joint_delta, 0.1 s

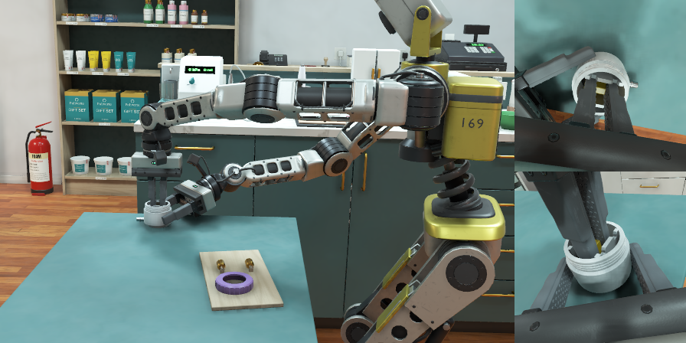R joints 42 -9 -45 49 -121 18 -38, 613 160 24, 61 73 -31, 76 -65 0, 64. L joints 91 8 -121 32 -63 75 125, 616 166 50, 0 0 -100, 97 26 0, 11. Torso joints 357. Base. Camera 55 1449 493, 24 -94 -25, -97 -25 3

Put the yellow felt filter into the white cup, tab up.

R500500500500499500501490 L488495501486499494494489 B500500500
